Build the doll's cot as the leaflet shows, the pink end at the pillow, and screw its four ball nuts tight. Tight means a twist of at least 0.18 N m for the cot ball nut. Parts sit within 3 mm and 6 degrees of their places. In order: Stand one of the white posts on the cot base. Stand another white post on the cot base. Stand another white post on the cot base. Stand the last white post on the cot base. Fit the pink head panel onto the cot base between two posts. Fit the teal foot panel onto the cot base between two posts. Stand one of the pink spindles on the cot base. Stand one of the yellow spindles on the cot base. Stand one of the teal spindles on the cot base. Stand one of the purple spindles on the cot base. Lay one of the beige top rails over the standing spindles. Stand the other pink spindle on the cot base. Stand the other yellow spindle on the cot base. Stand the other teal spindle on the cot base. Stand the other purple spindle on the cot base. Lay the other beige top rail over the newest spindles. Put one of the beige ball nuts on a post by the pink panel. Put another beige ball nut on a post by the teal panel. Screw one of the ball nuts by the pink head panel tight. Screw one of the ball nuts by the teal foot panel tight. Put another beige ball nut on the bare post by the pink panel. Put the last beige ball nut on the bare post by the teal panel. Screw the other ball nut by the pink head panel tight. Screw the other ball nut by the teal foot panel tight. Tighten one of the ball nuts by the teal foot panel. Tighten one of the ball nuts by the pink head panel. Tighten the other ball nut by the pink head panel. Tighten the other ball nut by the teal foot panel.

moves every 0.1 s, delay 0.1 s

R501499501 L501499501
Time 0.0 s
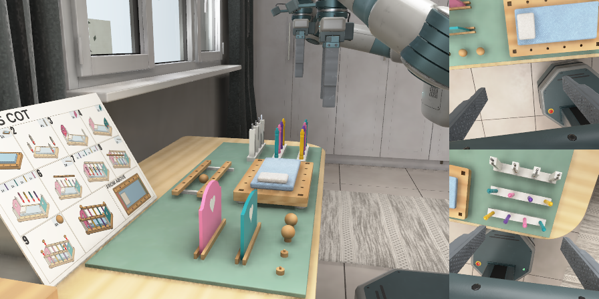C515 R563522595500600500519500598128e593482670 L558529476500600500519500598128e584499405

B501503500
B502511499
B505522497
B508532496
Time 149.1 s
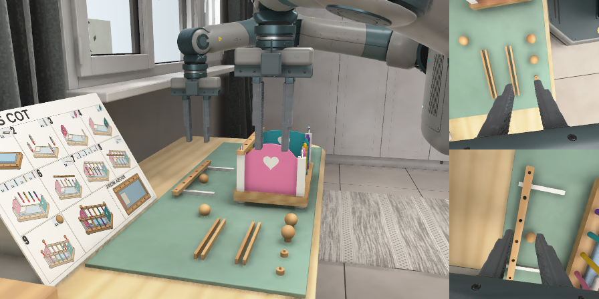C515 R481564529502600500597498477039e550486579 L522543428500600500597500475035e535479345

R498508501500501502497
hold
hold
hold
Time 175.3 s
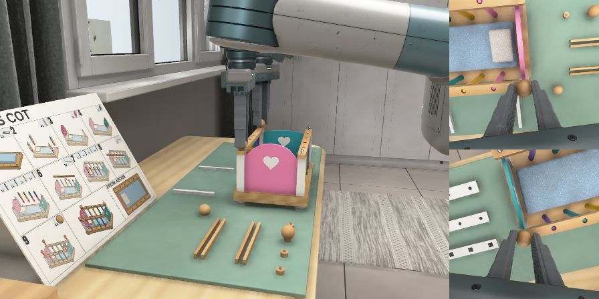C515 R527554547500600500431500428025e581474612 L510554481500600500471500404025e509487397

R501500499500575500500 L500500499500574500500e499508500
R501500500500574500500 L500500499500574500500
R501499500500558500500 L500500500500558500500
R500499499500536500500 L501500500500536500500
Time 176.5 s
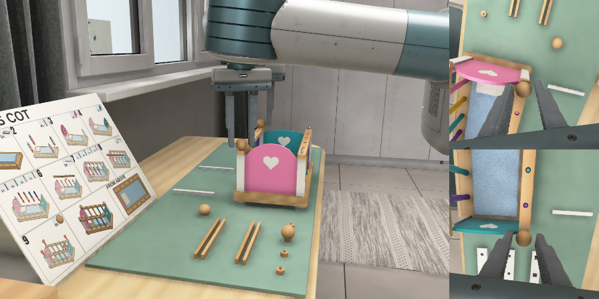C515 R527554547500600500406500533031e581469610 L510555481501600500401501486031e509491397

hold
R501499499500484500500e497502499 L501497500500484500500
R501499499500461500500 L500496500500461500500
R501499500500442500505e497508501 L500495500500441500505
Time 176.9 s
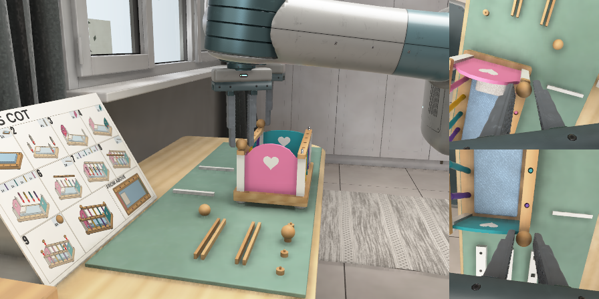C515 R527554547500600500403500525031e581469610 L510554481501600500402501478031e509491397

R501500500500431500500 L501495500500431500500
R500499499500427500497 L501496499500427500496e501491501
R501499499500426500500 L501497499500426500500e501491501
R501499499500426500500 L501498499500426500500
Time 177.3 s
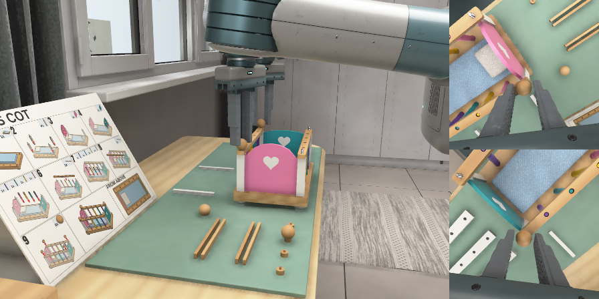C515 R527554547500600500412500453033e581472611 L510553481501600500443500418032e509488397

R501500500500426500500 L501499499500425500500e501492502
R501499500500425500500 L501499500500425500500
R501499500500425500500e499510502 L501499499500425500500e502490502
R500499499500425500500 L501500499500425500500
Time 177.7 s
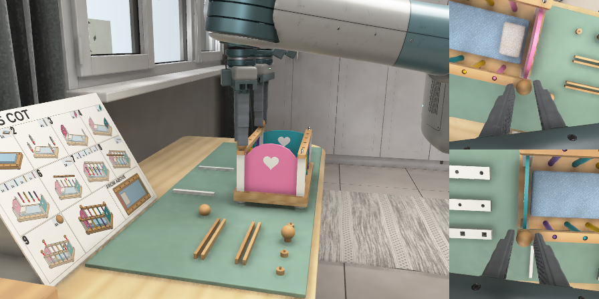C515 R527554547500600500475500403033e580475612 L510553481500600500522500403032e509485396

R501499499500425500500 L501499499500425500500
R501499499500425500500e498510501 L501499499500425500500e501491502
R501499500500424500500 L501499500500424500500
R501499500500423500500 L501499500500423500500e502488503
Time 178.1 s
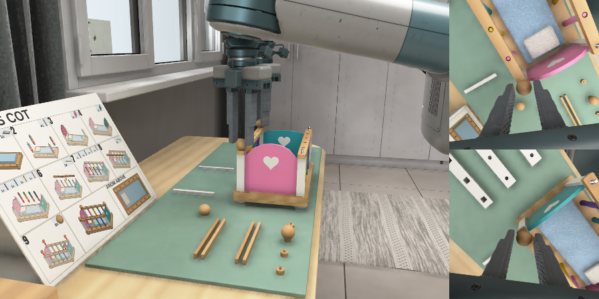C515 R527554547500600500555500416033e580479613 L510553481500600500587500451032e510482396

R501499500500424500500 L501499500500424500500
R501499499500424500500e498507500 L500499499500424499500
R500499499500425500500 L500499499500425499500
R501500499500425500500 L501499499500425500500e502489503
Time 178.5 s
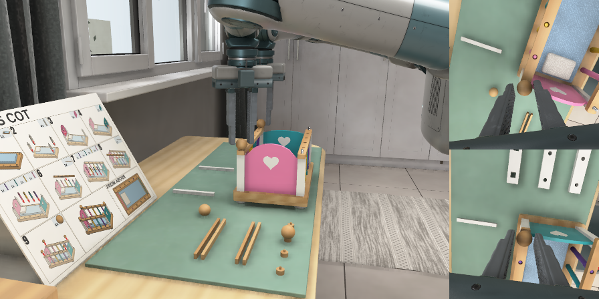C515 R527554547500600500599501486033e580481613 L510553481500600500595500533032e511478397

R501500499500425500500 L501499499500425500500
R501499499500425500500 L501499500500425500500e503486503
R501499499500425500500 L501499500500425500500
R501499499500426500500e497508499 L501499499500425500500
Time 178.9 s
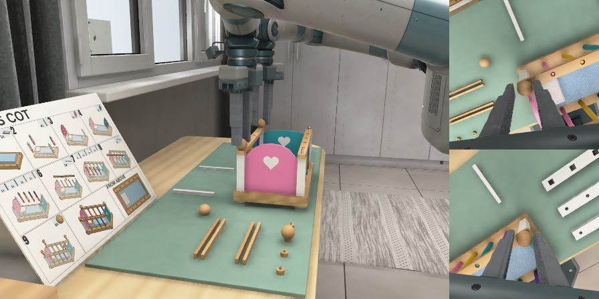C515 R527554547499600500577501563033e580484614 L510553481500600500540500592032e512474397

R501499500501426500500 L501500499500425500500
R501499500501425500500 L501501499500426500500e503488503
R501499499500425500500 L501502499500426500500
R501499499500425500500e498506499 L501503499500425500500e504487504
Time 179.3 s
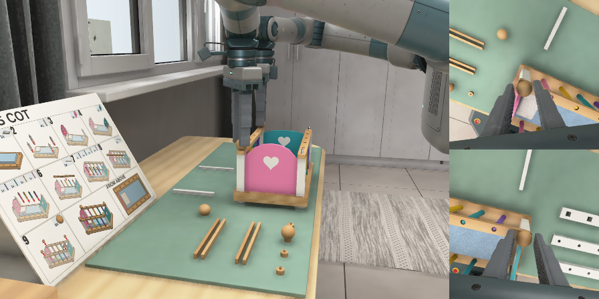C515 R527554547500600500506500600033e580486614 L510553481500600499459501591032e513470398

R501499500500438500500 L501503500501437500500
R500499500500460500500 L501501500501459500500
R500499499500480500467 L501500500501480500467
L501499499500493500500
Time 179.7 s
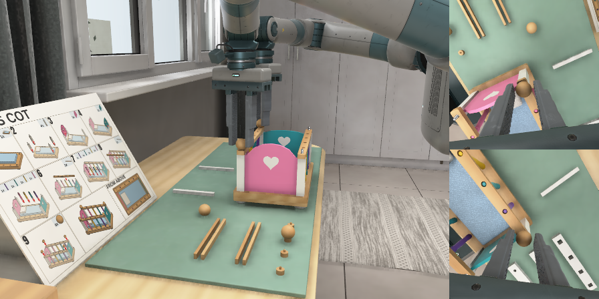C515 R527554547500600499446501584033e580488614 L510554481500600500413500549032e514466399

R501499499
hold
R501499499500513500500 L501499499500513500500
R501499499500535500500 L501499499500535500500
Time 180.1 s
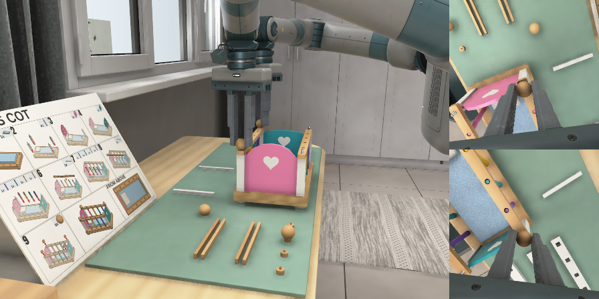C515 R527554547500600500443501582026e579488614 L510554481500600500412500547025e514466399

R501499499500555500500e499495499 L501500499500555500500e496512499
R501499499500567500500 L501500499500567500500
R501499499500572500500 L501500499500572500500
R501499499500574500500e500494499 L501500499500574500500e495516499
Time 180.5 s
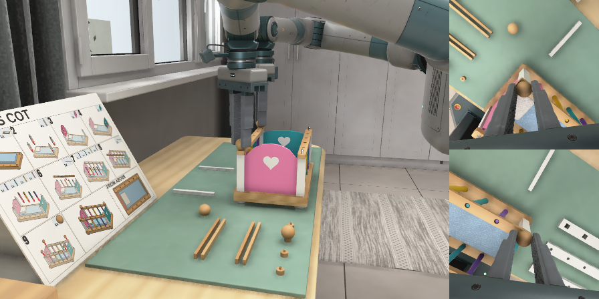C515 R527554547500600500497500600026e579487614 L510554481500600500452500588025e513469398

R501499499500574500500 L501500499500574500500
R501499499500575500500 L501500499500574501500
R501499499500575500500e500493498 L500500499500575501500e496514499
R501499499500575500500 L500500499500575500500
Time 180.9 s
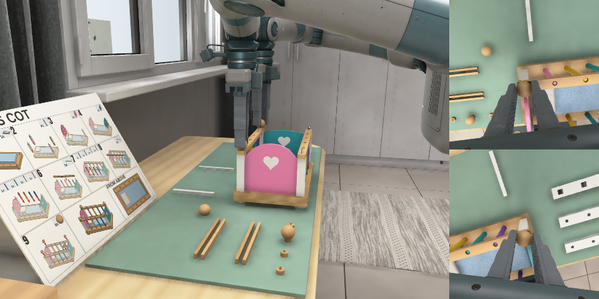C515 R527554547500600500572500570026e580485614 L510555481500600500531500595025e512474397

R501499499500575500500 L500500499500575500500
R501499499500575500500e500492498 L500500499500575501500e497512501
R501499499500575501500 L501500499500575501500
R501499500500575501500 L501500499500575501500
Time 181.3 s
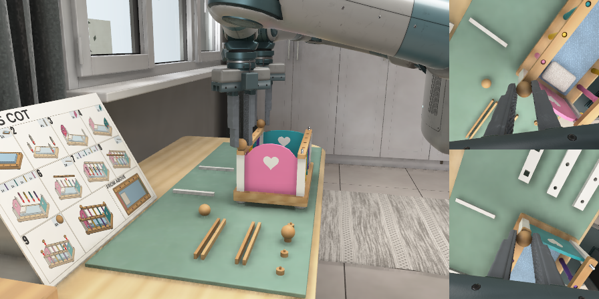C515 R527554547500600500600500494026e580482613 L510555481500600500591499541025e511478397

R500499500500575500500e500492498 L501500499500575501500e498511501
R500499500500575500500 L500500499500575501500
R500499499500575500500 L500500499500575501500
R501500499501574500500 L500500499500574501500e498511501
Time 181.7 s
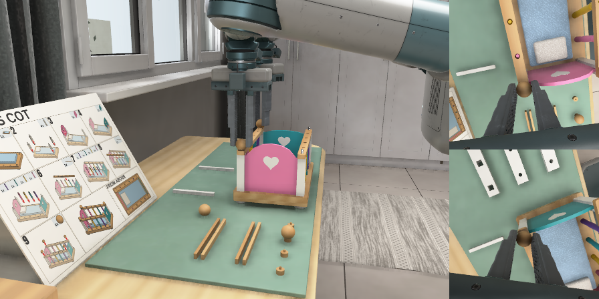C515 R527554547500600500563500422026e580480613 L510555481500600500592500460025e510481396

R501500499501574500500e499491497 L500500500500574501500
R501500499501575500500 L501500500500575500500
R501500500500575500500 L501500500500575500500
R501500500500575500500e500491497 L501500499500575500500e498510500
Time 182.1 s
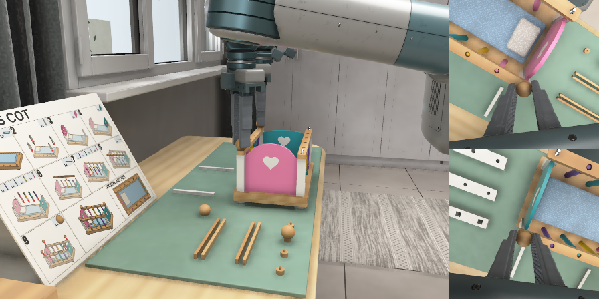C515 R527555547500600500486500401026e580477612 L510555481500600500533500406025e510484397

R501500500500575500500 L501500499501575500500
R501500499500575500500 L501500499500575500500
R501500499501575500500 L501500499500575500500e499508500
R501500499500575500500e499489495 L501500499500575500500
